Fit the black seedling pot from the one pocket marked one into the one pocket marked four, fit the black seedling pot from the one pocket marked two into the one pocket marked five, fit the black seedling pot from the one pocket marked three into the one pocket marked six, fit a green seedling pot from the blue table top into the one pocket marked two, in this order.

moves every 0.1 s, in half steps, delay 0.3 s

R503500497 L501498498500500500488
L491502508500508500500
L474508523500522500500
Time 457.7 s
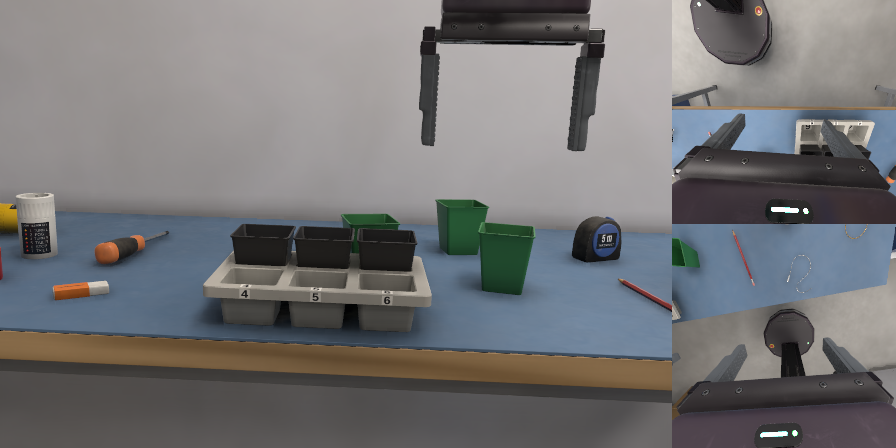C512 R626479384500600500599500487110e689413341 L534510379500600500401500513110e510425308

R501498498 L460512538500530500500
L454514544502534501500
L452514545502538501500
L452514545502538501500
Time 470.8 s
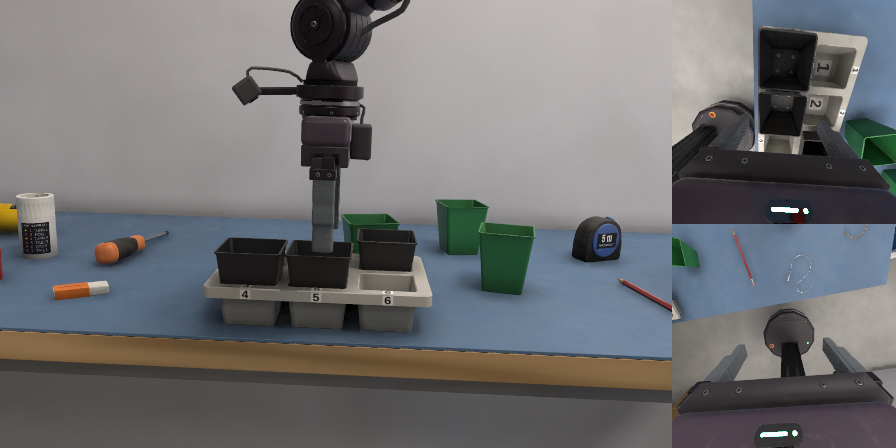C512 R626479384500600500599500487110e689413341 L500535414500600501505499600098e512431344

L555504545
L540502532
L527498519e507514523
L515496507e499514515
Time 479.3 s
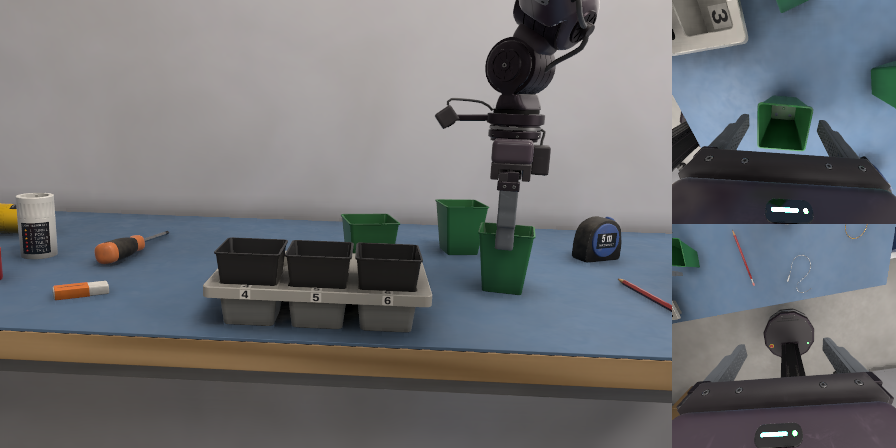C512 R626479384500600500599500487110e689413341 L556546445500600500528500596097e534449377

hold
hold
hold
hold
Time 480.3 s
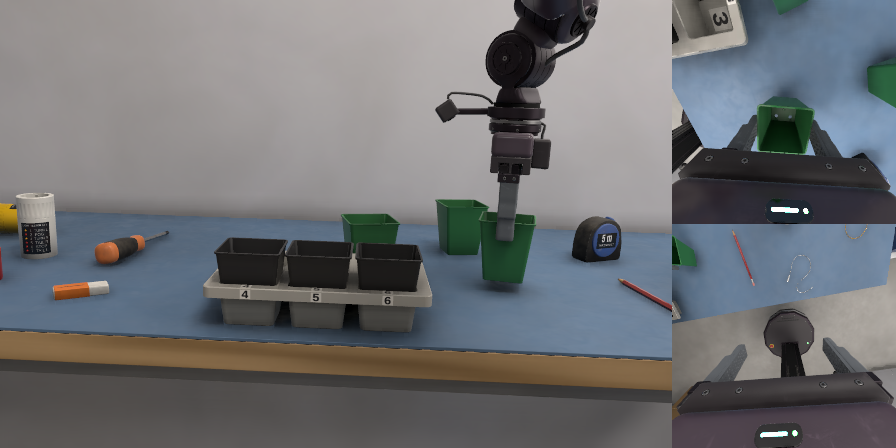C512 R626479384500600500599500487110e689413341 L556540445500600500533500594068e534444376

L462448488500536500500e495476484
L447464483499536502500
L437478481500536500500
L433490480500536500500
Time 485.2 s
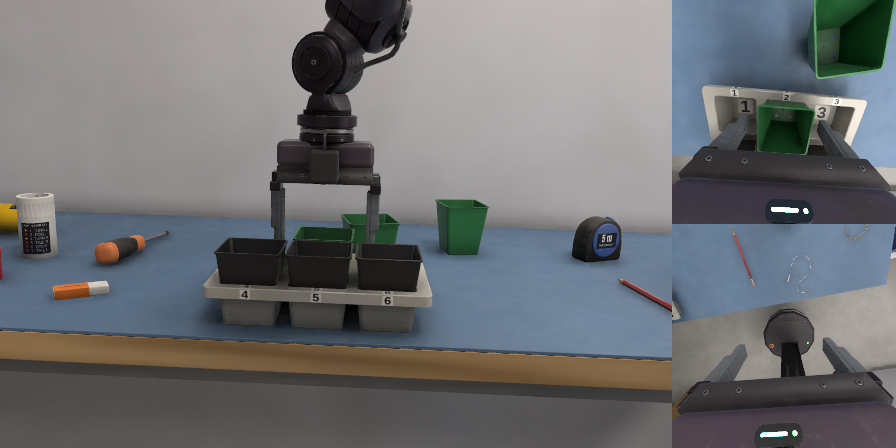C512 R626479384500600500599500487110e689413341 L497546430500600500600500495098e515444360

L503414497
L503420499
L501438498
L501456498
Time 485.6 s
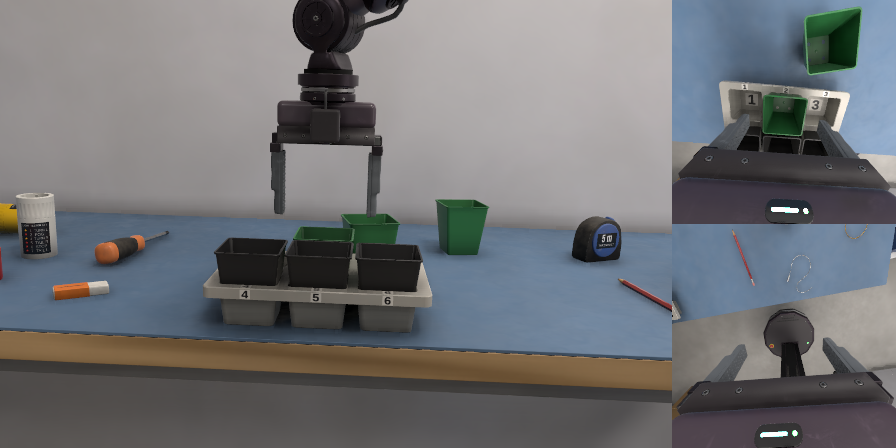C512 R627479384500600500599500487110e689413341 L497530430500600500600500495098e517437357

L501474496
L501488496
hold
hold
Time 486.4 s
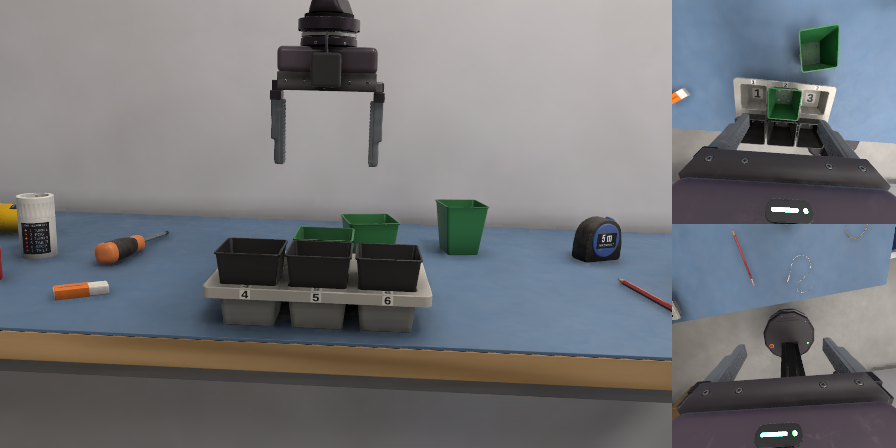C512 R626479384500600500599500487110e689413341 L497520430500600500600500495098e520432356

hold
hold
hold
hold
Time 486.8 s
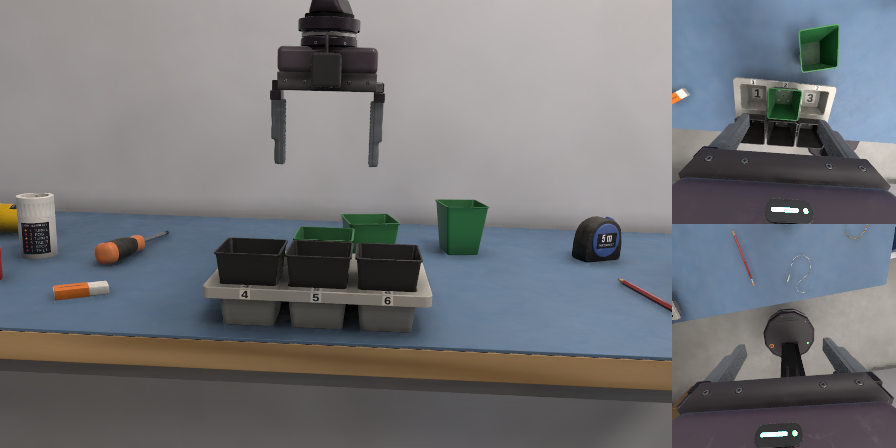C512 R626479384500600500599500487110e689413341 L497520430500600500600500495098e520432356

done
